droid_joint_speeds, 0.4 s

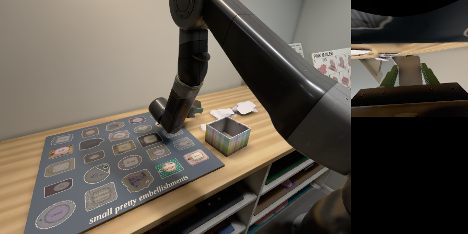R joints -11 66 88 -89 70 -27, 666 -96 51, 31 -90 -32, 94 33 0, 58. Torso joints 461. Base. Camera 84 320 403, 77 -41 -49, -48 -88 -1

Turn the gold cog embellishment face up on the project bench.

[-0.02, 0.07, -0.01, -0.03, 0.01, 0.08, 0.33, 0.000, 0.000, 0.000, 0.000]
